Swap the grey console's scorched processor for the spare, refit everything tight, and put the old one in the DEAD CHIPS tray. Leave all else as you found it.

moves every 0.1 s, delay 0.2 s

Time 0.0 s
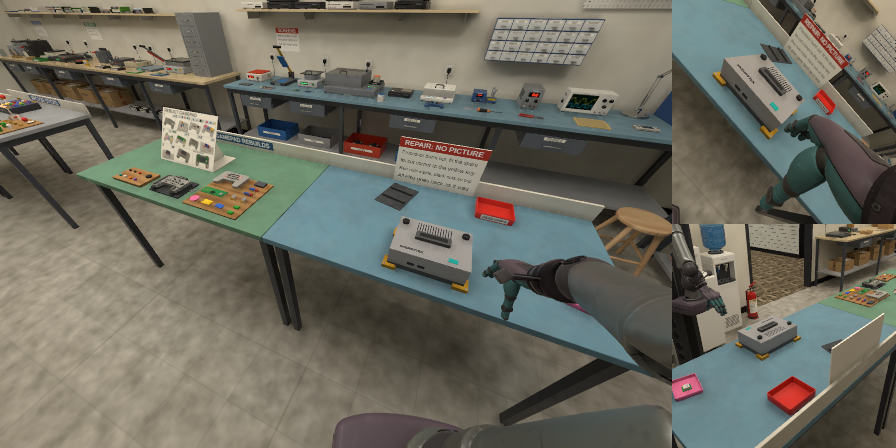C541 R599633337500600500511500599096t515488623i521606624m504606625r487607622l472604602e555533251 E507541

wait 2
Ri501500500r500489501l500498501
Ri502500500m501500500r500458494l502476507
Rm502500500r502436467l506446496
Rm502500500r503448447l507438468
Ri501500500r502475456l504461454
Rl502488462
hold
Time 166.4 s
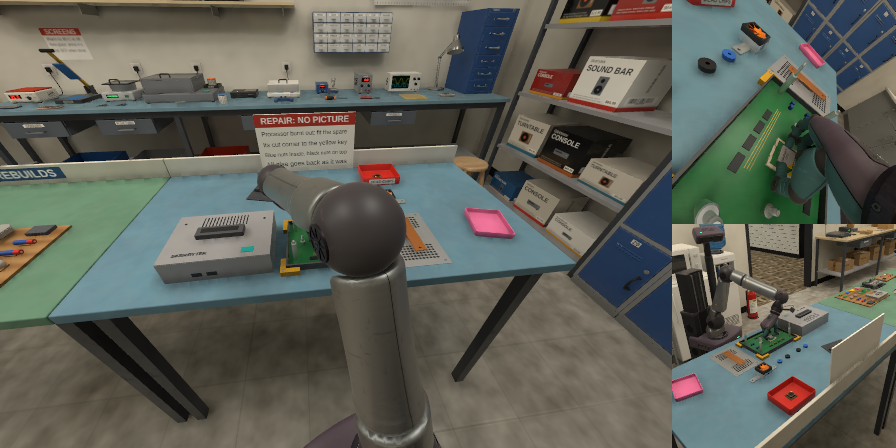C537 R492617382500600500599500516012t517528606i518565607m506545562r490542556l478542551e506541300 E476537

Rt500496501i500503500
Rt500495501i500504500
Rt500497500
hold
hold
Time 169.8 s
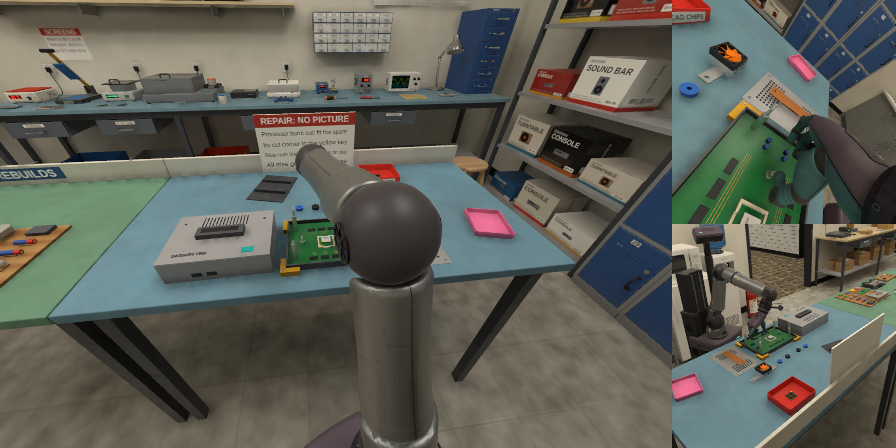C537 R519607387499600499599501514029t516516607i516578607m506543574r490540566l478539559e514538296 E476537

R574504509e515501507
R567509508
R557511507
R538510504
R521506502
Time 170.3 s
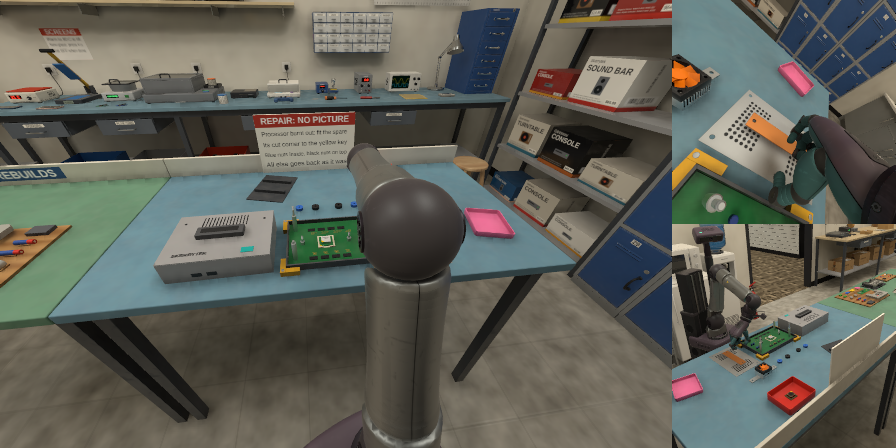C537 R547609391500600499599500513029t516516607i516578607m506543574r490540566l478539560e519538298 E476537

hold
hold
hold
hold
hold
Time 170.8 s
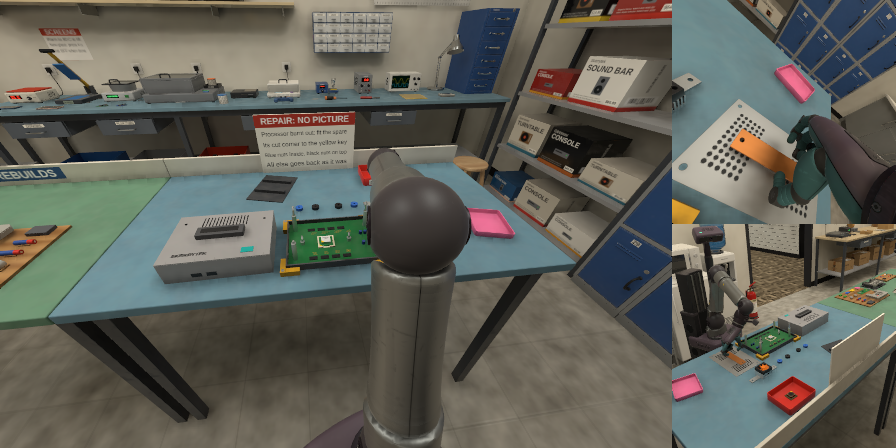C537 R555611392500600499599500513029t516516607i516578607m506543574r490540566l478539560e520538299 E476537

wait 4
R500508499
R500515499
R500520499500499500500
R501518500t501504499i501495500
R501513500t501505499
R501509500501499500500t501505500i501495500
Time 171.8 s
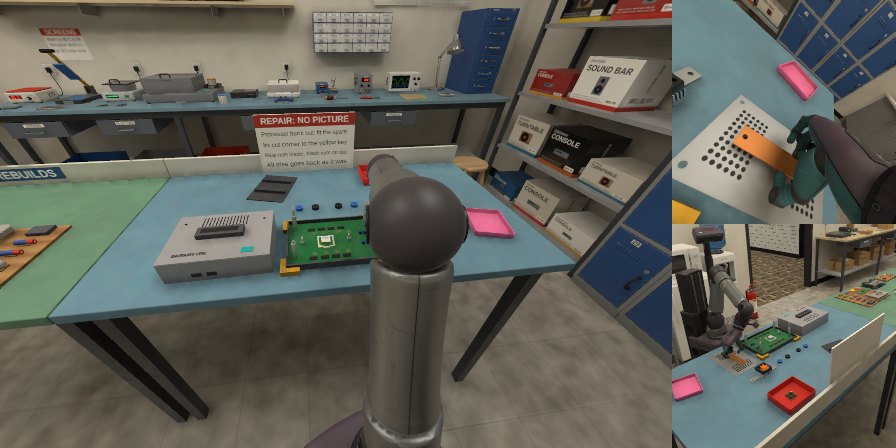C537 R555616392500600499599500514028t516517607i516577607m506543574r490540566l478539560e520539300 E476537

Rt500504500i500495500
R500502499i500495500
Ri500495500
R500500499t501500500i500495500
Rt500498500i500499500l501500499
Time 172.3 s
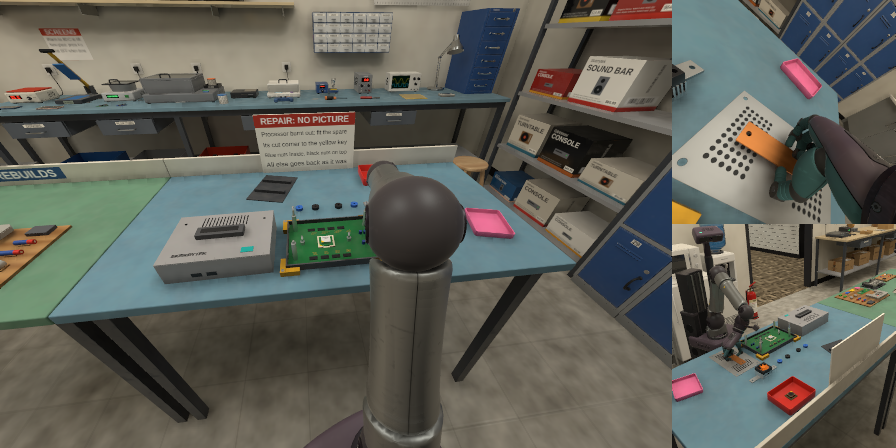C537 R555618392500600500599499515019t516522606i517569608m506543574r490540566l478539560e520539301 E476537

Rt500501499i500497498m500500498r500501498l501500498
Rt500505499i501496498m500500497r500500497l501500497
Rm500500497
Rt500506499i501494499m500500497r500500497l500500497
Rm500500497r500500497
Ri501493498m500500497l500500498
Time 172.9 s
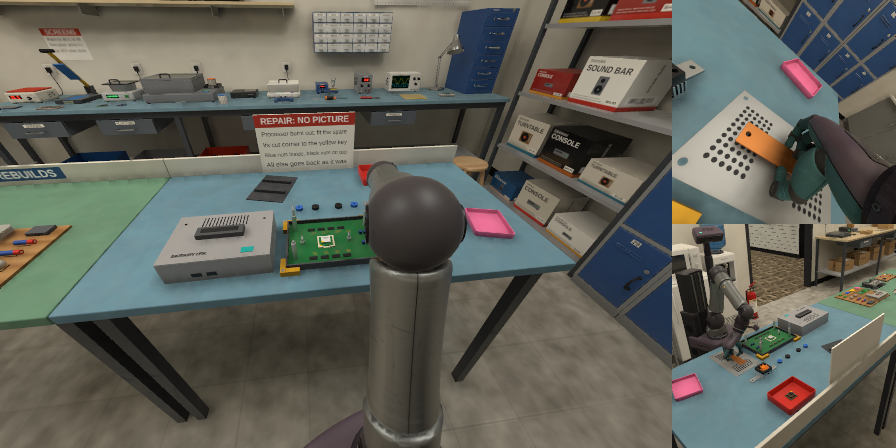C537 R555618392500600500599500515017t517523606i517567607m506543571r490540563l479540557e520539301 E476537

Ri501494498m500500497r500500497l501501498
Rt500502499i500495499m500500497l500501498
hold
Rm500501499r499502500
hold
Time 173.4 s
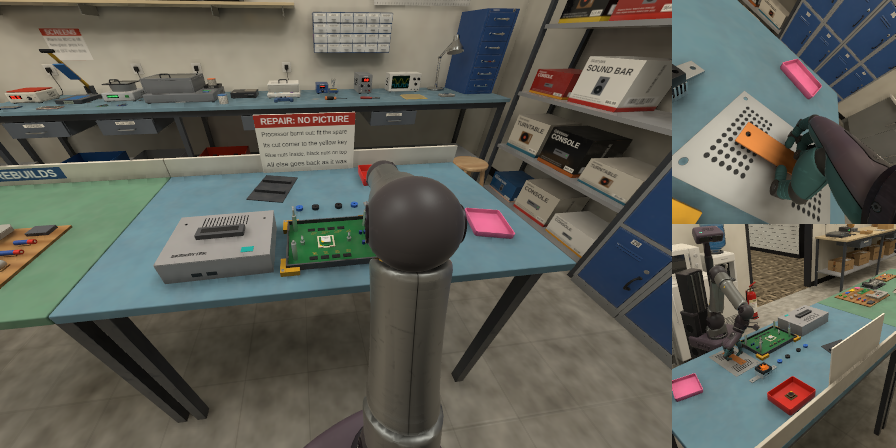C537 R555618392500600500599499515016t517524606i517567608m506543566r490540559l479541553e520539301 E476537

hold
R501489499
R500476499
R495456498500496500500
R487441497500490500500
R472437495500480500500
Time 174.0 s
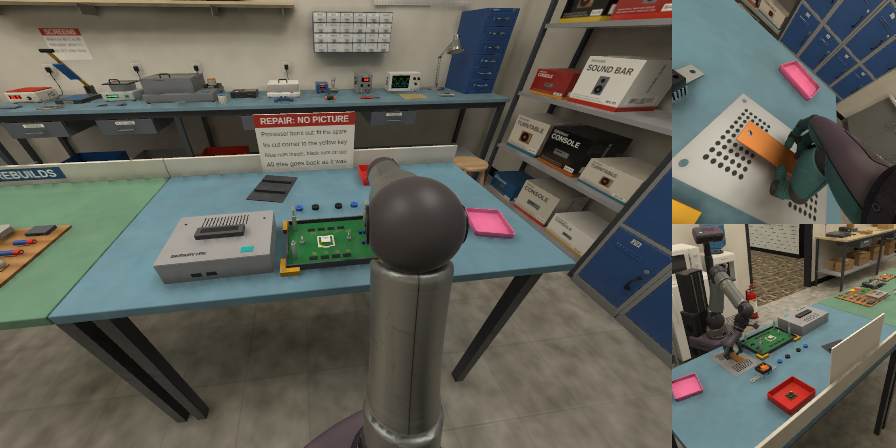C537 R554611392500600500599500516016t517524607i517567608m506544566r490542559l478541553e520538299 E476537

R457443493500469500500
R443458490500460500500
R434474489500453500500
R429489488500450500500
R427500488500448500500
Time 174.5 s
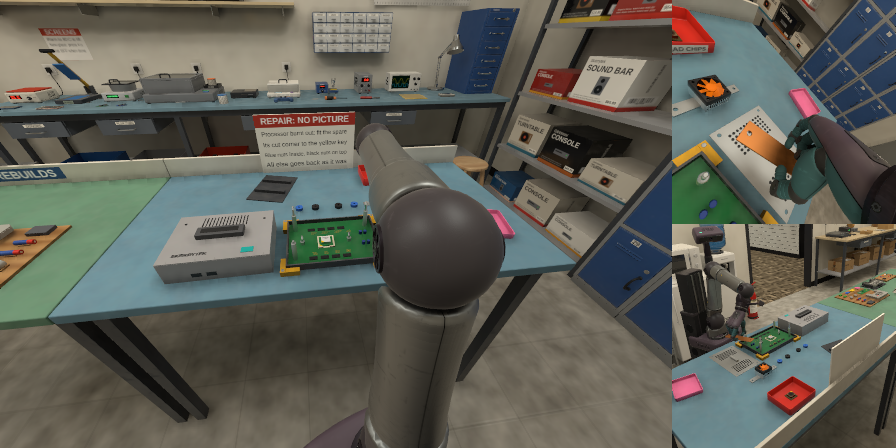C537 R535593389500600500581500559016t517524607i517567608m506544566r490542559l478541553e521534284 E476537

R426510487500447500500
R426517488500447500500
R428524488500448501500
R431529489500451501500
R442534490500459501500
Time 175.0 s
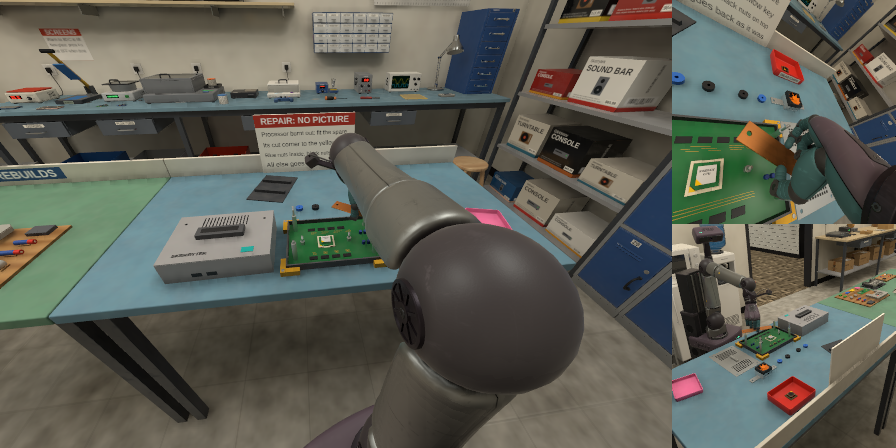C537 R509597385501600500530500595016t517524607i517567608m506544566r490542559l478541553e523533272 E476537

R455536492501468501500
R473529495500480501500
hold
hold
hold
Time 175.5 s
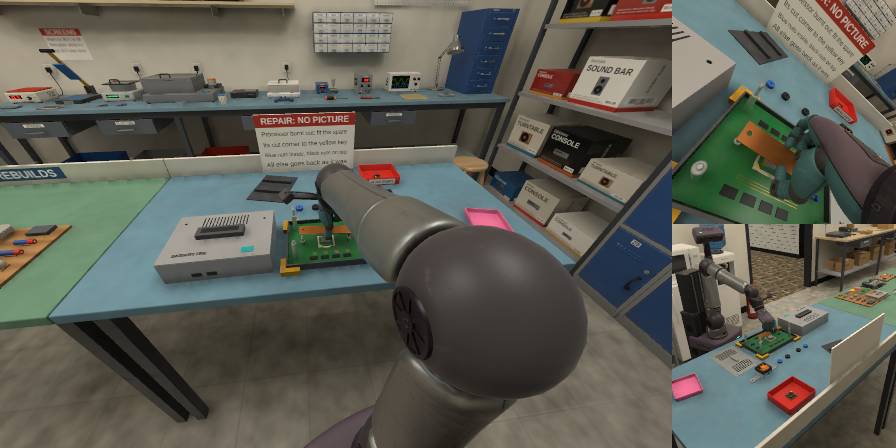C537 R492609382500600500488500599016t517524607i517567608m506544566r490542559l478541553e522533273 E476537

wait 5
R501500500
hold
hold
R501499500
hold
hold
R501499500501499497500
R500500500502498495500
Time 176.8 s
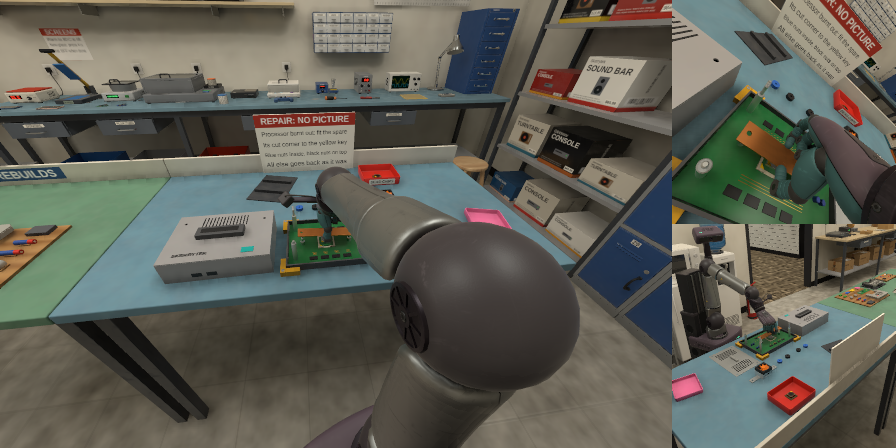C537 R492609382500600500488500599016t517524607i517567608m506544566r490542559l478541553e522533273 E476537

R500502500
R500503499501499497500
R500504499
R500504499
R501503499500498500500
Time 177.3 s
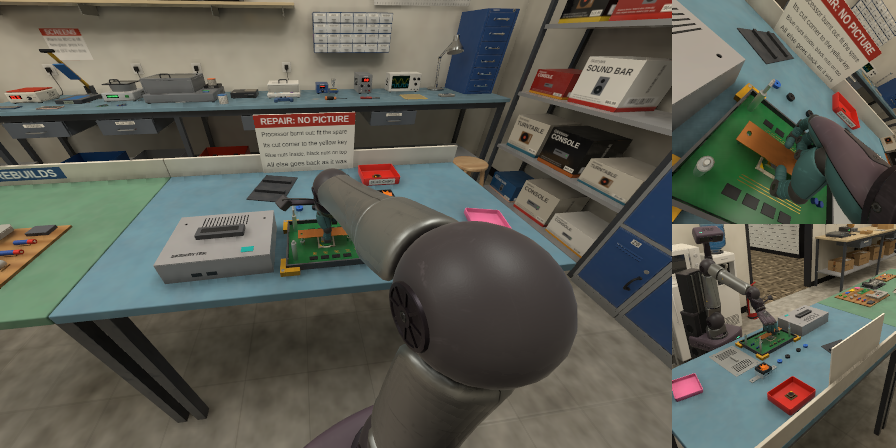C537 R492610382505600501486499599016t517524607i517567608m506544566r490542559l478541553e522533274 E476537

R501501500500496500500
R501500500500498500500
R501500500500502500500
R501500500500505500500
R501500499500506500500
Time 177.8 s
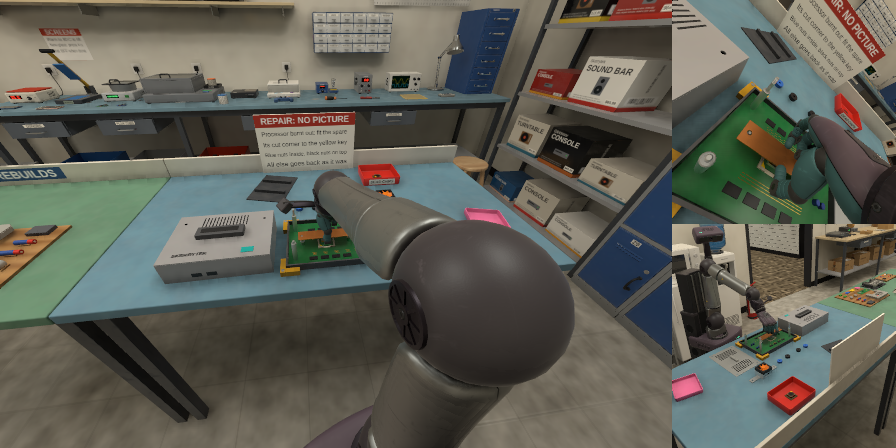C537 R492611382505600501484500599016t517524607i517567608m506544566r490542559l478541553e522533274 E476537

R501500499500502500500
R501500499500499500500
hold
hold
R501500499
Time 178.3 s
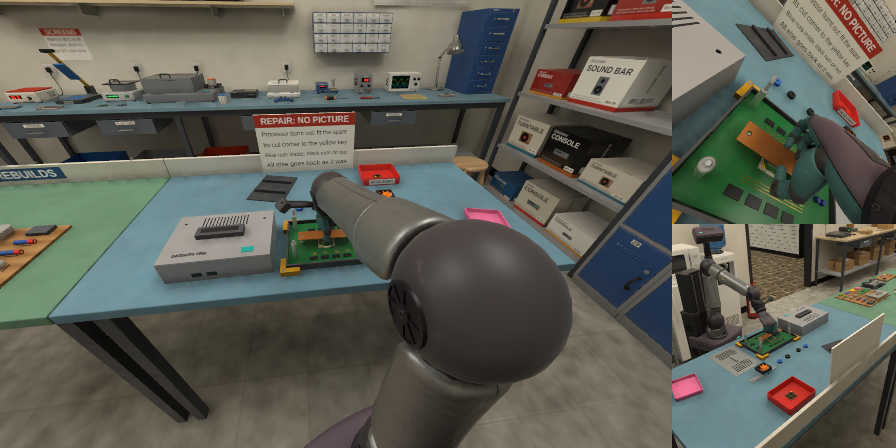C537 R492612382505600501487500599016t517524607i517567608m506544566r490542559l478541553e522533274 E476537

hold
hold
R500499500
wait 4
R501501499i501495497m500500501l500500501
R501503499
R501505499
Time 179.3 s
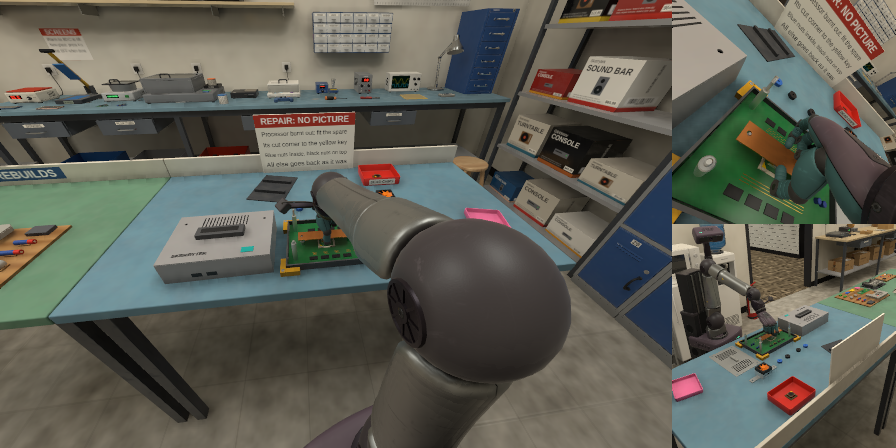C537 R492612382505600501487500599016t517524607i517567608m506544566r490542559l478541553e522533274 E476537

R501506499
R501507499
R501506499
R501506500
R500505500
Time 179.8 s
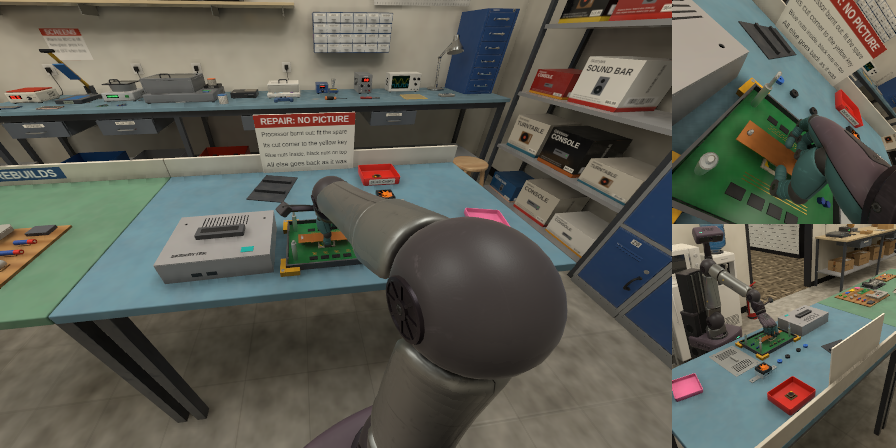C537 R492615382505600501486500599016t517524607i517567608m506544567r490542559l478541554e522533275 E476537

R500504500
hold
R501502499
hold
hold
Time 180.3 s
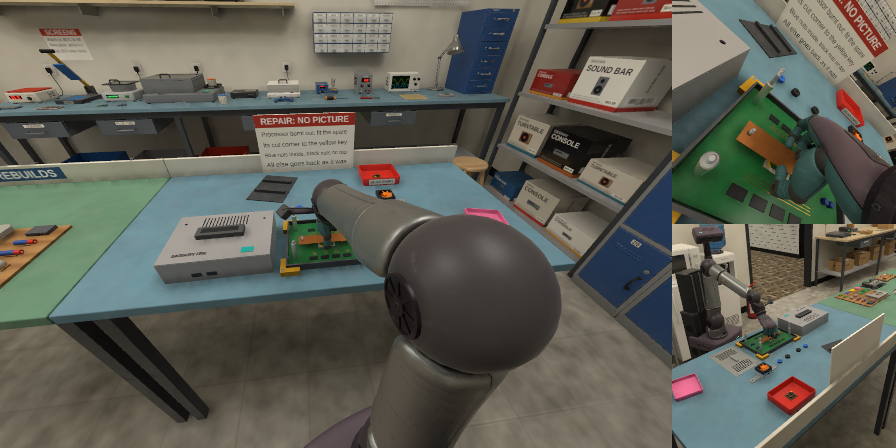C537 R492616383505600501486499599016t517524606i517567607m506544567r490542559l478541554e521534276 E476537

Ri501496499
R501501499t500501500i500498500
Rt500499500i500501500
Rt499496500i499503500
Rt499494500i499505499
R501499499500499501500t498490502i499510500m500499503r500499503l501499502
R501492500500499502500t500494501m500499505r500498503l501499504
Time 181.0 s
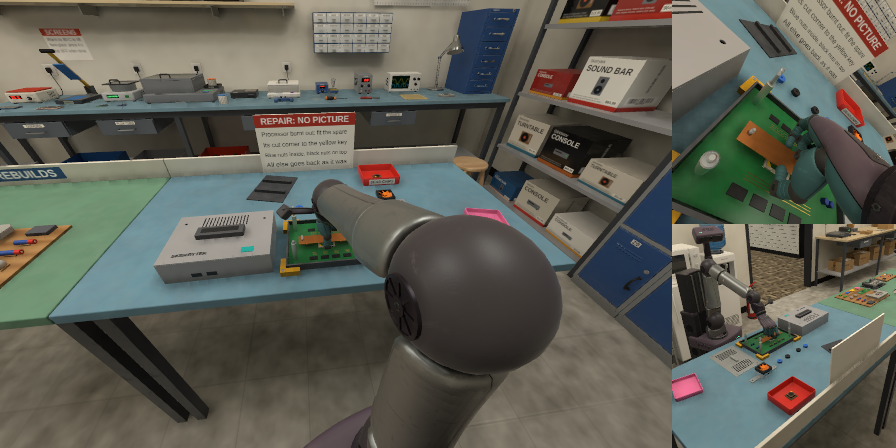C537 R492616382505600501487500599020t516522606i517570608m506544567r490542559l478541554e522534276 E476537

R501485500500500503500t500497500i499505500m500500505r500498504
R501479500499500503500i500501500m500500504r500499503l501499503
R501478499499500504500t500501500l500500502
R501483500m500500502r500500502
Rl500500501
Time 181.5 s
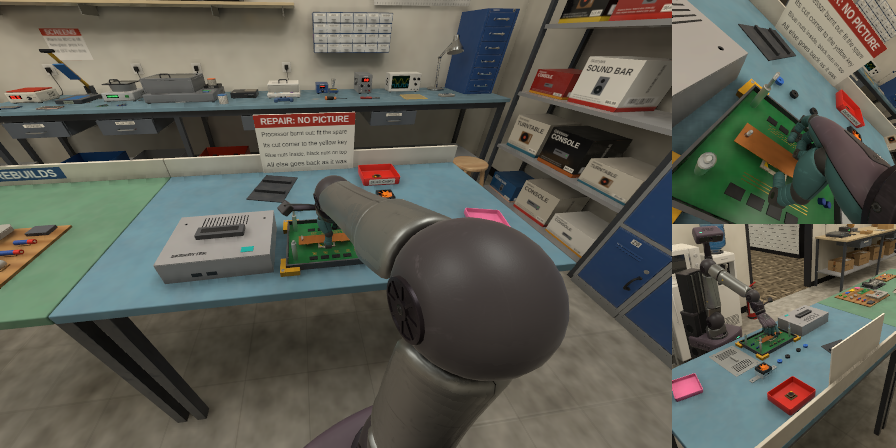C537 R492612382502600501486500599030t516516607i516578608m506544573r490540564l479539558e522533274 E476537

hold
hold
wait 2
Rt501498503i500503505m500500504
Rt502491512i501512514m499504522
Rt501482516i502521516m498527543
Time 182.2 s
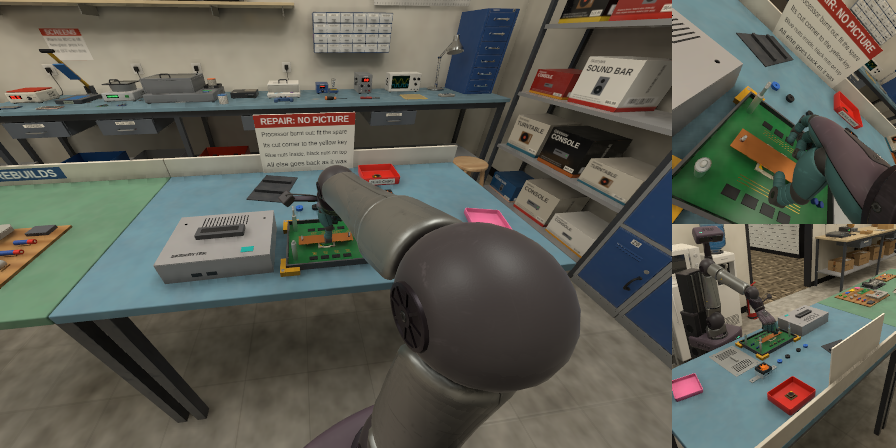C537 R492609383500600500486500599030t516516607i516578608m506544574r490540566l478539560e522533273 E476537

Rt498476512i504522510m500552545
Rt499482505i505511504m501556528
Rt499489500i506503501m502536508
Rt499496499i504502500m501518500
hold
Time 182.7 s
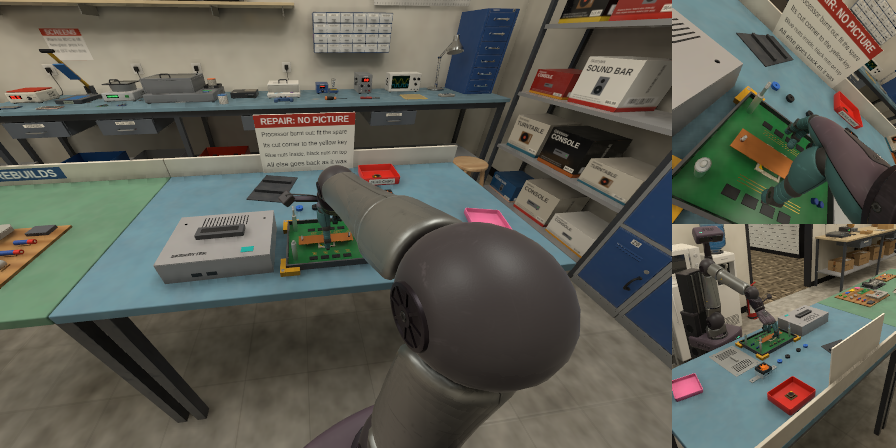C537 R492609383500600500486500599094t516490624i520604625m506596626r490540566l478539560e522533273 E476537

hold
R505482504
R510465510t500510501i500495501m500494499
R522453523t500516501i500488501m500488499
R533453535i500487501m500488500
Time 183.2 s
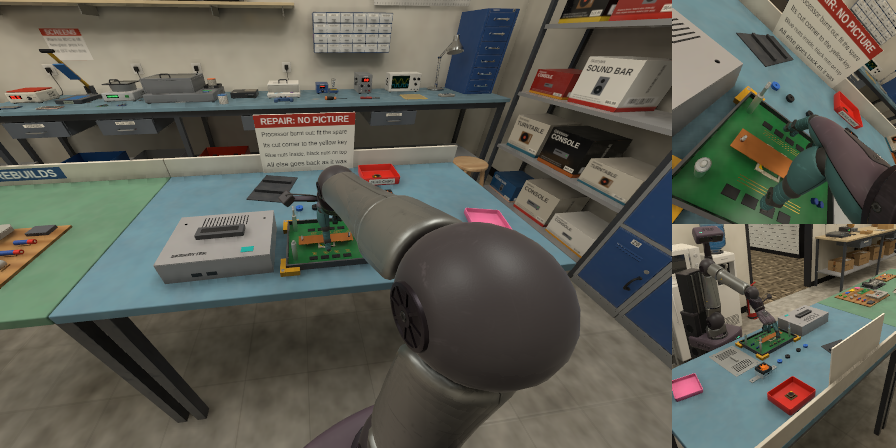C537 R493607383500600500486500599096t515488623i524606624m506606626r490540566l478539560e522533273 E476537

R544462546t500505500i500489500m500489500
R549470552t500503500i500496500m500494501
R553480556500501500500t500504500i500501500m500499500
R554486557t500502500i500499500m500499500
R555494558m500499500e512516558
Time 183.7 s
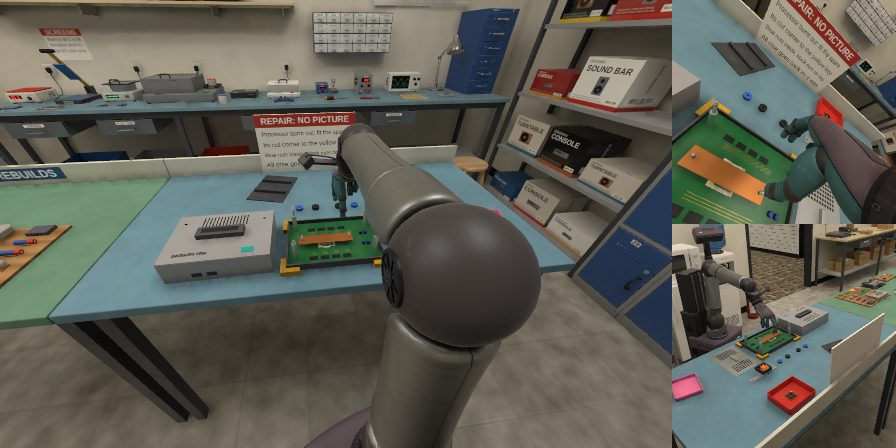C537 R506591398500600500486500599072t515503624i523590626m506590625r490540566l478539560e521535286 E476537

R555499558
R555506558
R554513557
R551523554
R547533549
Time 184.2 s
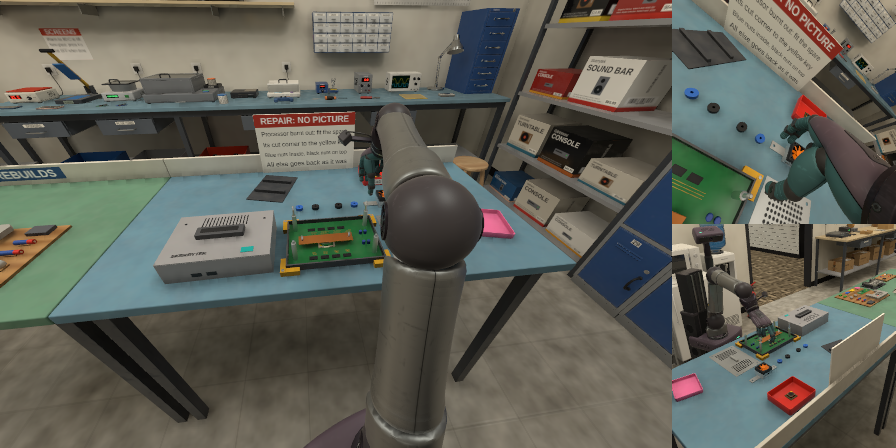C537 R527590421500600499487501599070t515505624i523589626m506590625r490540566l478539560e527543309 E476537

R536542537
R523546524
R511535511
R504520504
hold
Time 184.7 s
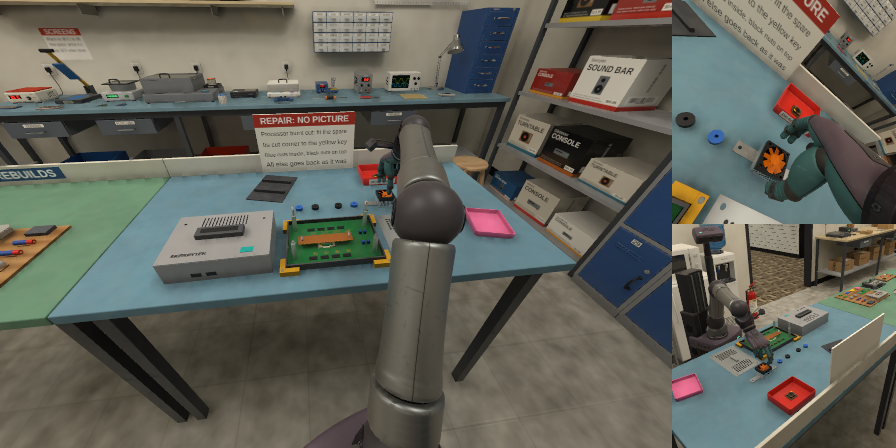C537 R542604437500600499487501599070t515505624i523589626m506590625r490540566l478539560e533553324 E476537

hold
hold
hold
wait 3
R499499498
hold
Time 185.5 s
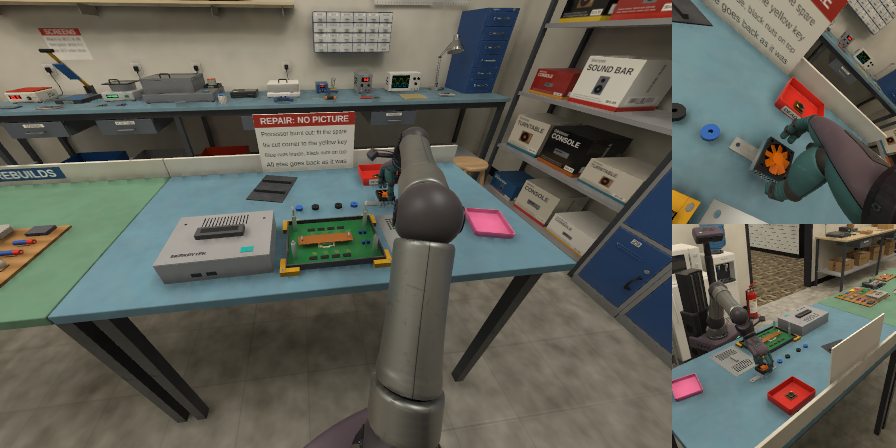C537 R542607438500600500487500599070t515505624i523589626m506590625r490540566l478539560e534553324 E476537

hold
hold
R500499499
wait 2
R500507499
R500515499
R501519499
R501518499t500505500i500496500m500495500
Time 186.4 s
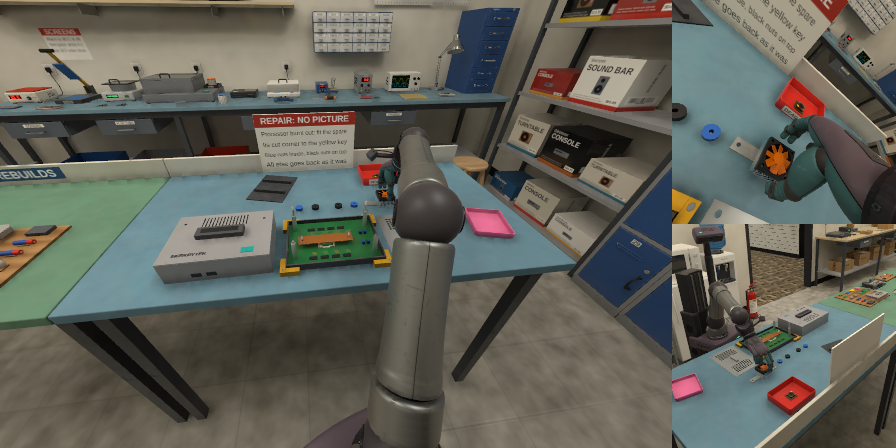C537 R542610438500600500487500599070t515505624i523589626m506590625r490540566l478539560e534553324 E476537

R501513499
R500509499t500505500i500496500m500495500
Rt500505500i500496500m500495500
R500502499t500505500i500496500m500495500
Ri500496500m500495500
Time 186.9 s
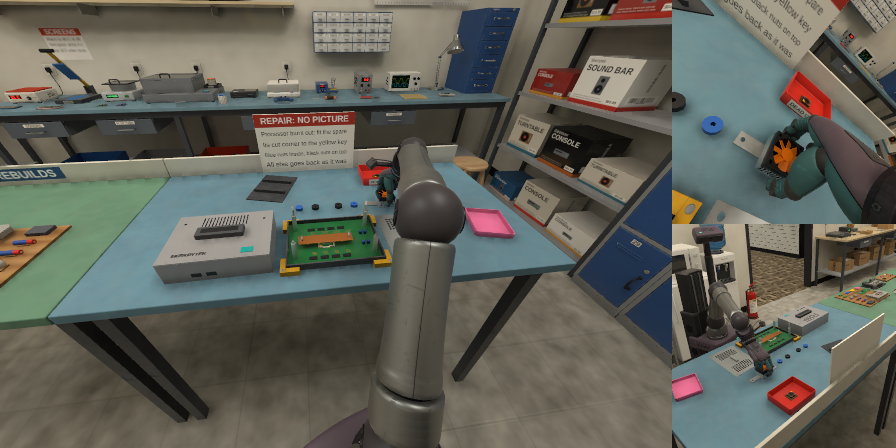C537 R542614438500600500487500599057t515511624i523584626m506583625r490540566l478539560e534554325 E476537

Rt500504500i500495500m501500500
Rt500499500i500495500m500501500
Rt500501500i501500500m500499500
Rt501511499i500496499m500494499r500501499l501500499
Rt501522497i499492499m500489498r500500497l501500497
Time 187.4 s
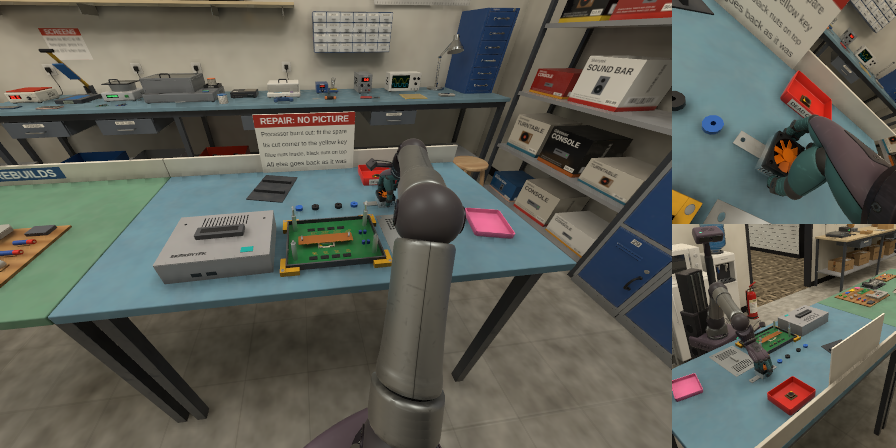C537 R542615438500600500487500599054t515512624i524581626m506581626r490540566l478539560e534554325 E476537

Rt502527495i499488498m500487497
Ri499488499r500500497
Rt502526494i499486498m499485496r500500497l501500497
hold
Rt502526495r500500497
Rr500501497l500500498
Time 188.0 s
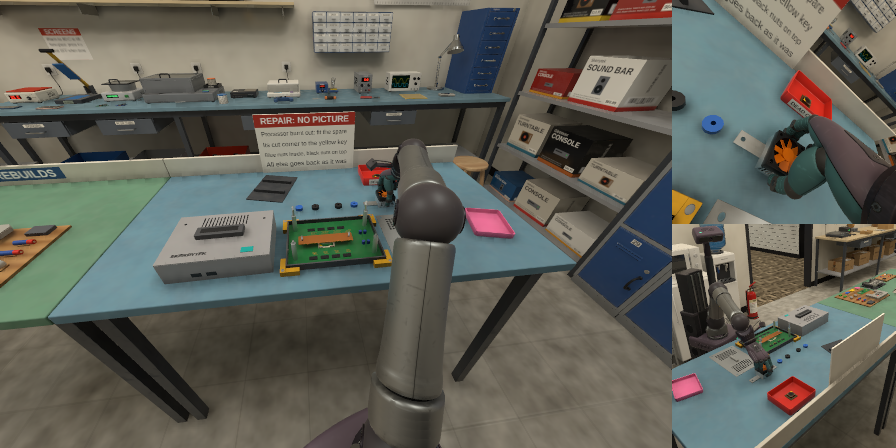C537 R542615438500600500487500599050t516515624i524580625m506580625r490540561l479539555e534554325 E476537

hold
hold
R499486498m500486497r500501498l500501498
R496473496
R488457487
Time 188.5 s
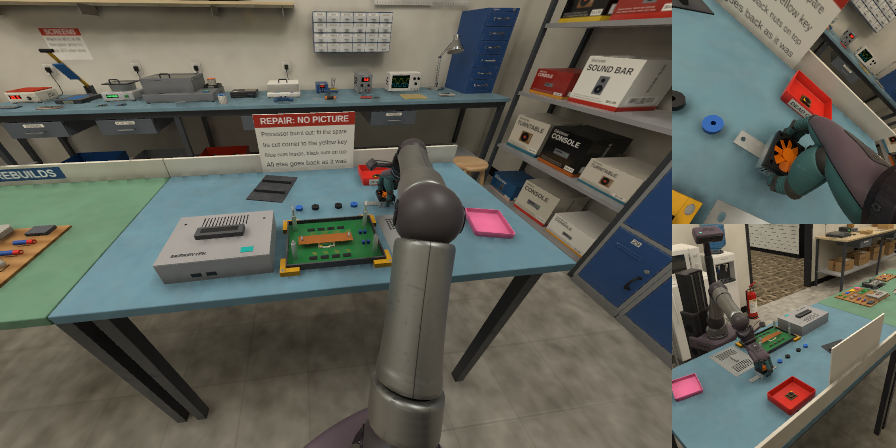C537 R542614438500600500487500599050t516514624i524580625m506580625r490541558l479539553e534554325 E476537

R479448476r500501499l500501499
R469448464
R462452456
R457459451r499502499l500501500
R455466448
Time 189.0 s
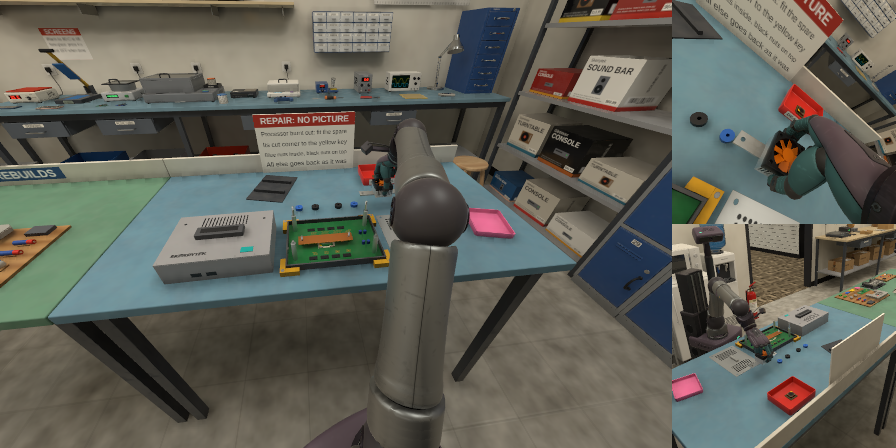C537 R533595427500600500487500599050t516514624i524580625m506580625r490542556l478541551e529546314 E476537

R453472446
R451477445
R450483444
R450489444500500500500
R450496443
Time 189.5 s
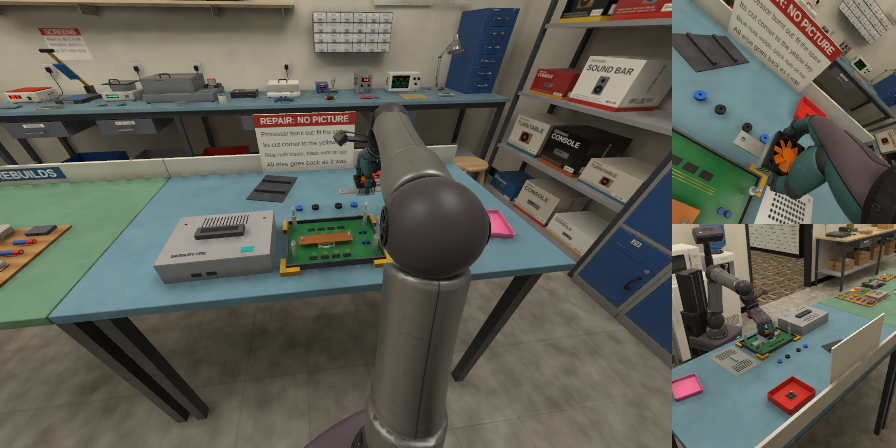C537 R516586409500600500487500599050t516514624i524580625m506580625r490543555l478542551e523536293 E476537

R451504444
R453517447
R458530452
R468542463
R480546475
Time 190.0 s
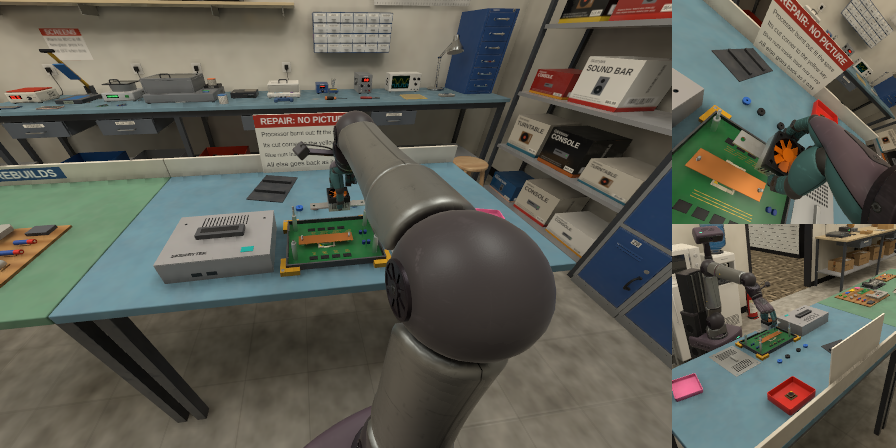C537 R497589388500600501487500599050t516514624i524580625m506580625r490543555l478542551e522533274 E476537

R490536487
R496521494
hold
hold
hold
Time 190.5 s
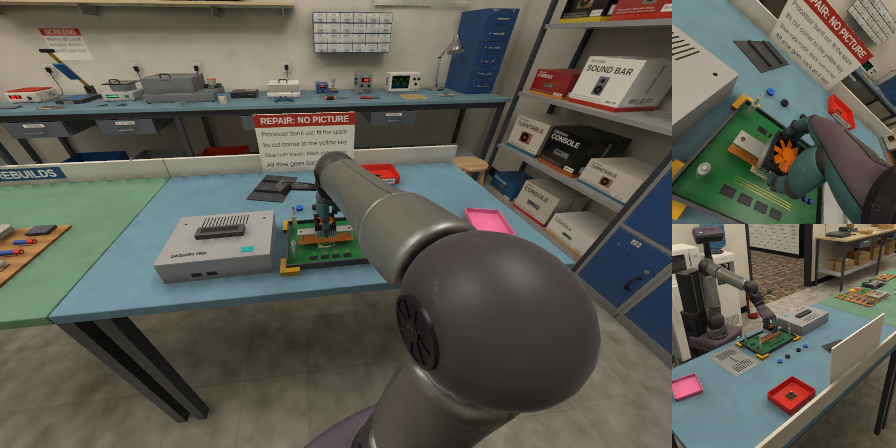C537 R492602382500600500487500599050t516514624i524580625m506580625r490543555l478542551e523533271 E476537

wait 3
R501499500
R502499500
hold
R502499500t501527494
hold
hold
R501499500499501499500
R500499500499501497500
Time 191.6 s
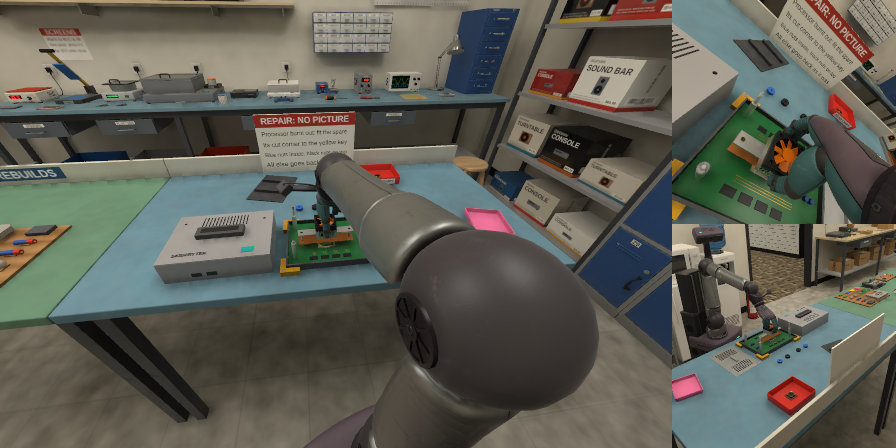C537 R492602382500600500487500599050t515514624i524580625m506580625r490543555l478542551e523533271 E476537

R500501500
R500503500
R500504499
R501503499
R501502499500498500500
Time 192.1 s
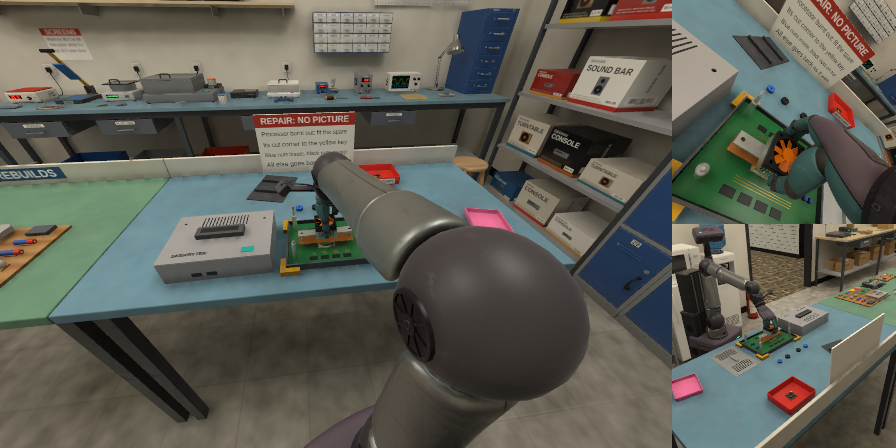C537 R492603382503600499488501599050t515514624i524580625m506580625r490543555l478542551e522533272 E476537

R501501499500497500500
R501500500500499500500
R501500500500501500500
R501499500500504500500
R500499499500505500500
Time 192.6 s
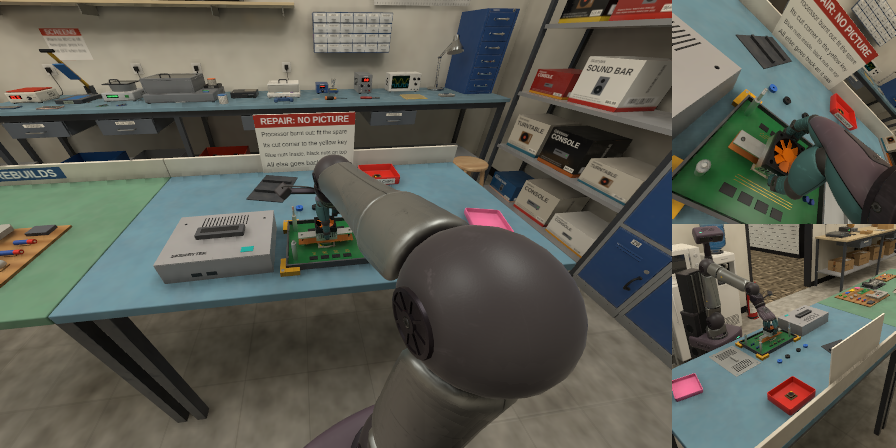C537 R492604382503600499487501599050t515514624i524580625m506580625r490543555l478542551e522533273 E476537

R500499499500502500500
R500500499500499500500
hold
hold
R501500499
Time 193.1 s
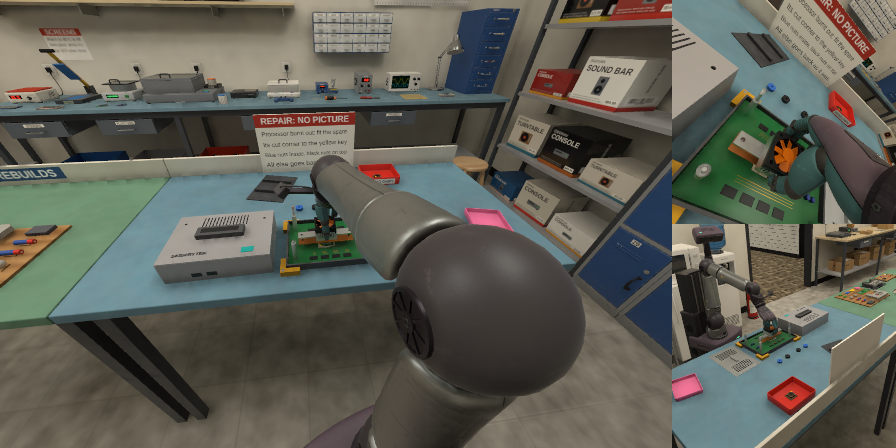C537 R492604382503600499488501599050t515514624i524580625m506580625r490543555l478542551e522533273 E476537

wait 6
R501500500
R501502500
R501504500
R501506499
R501506499
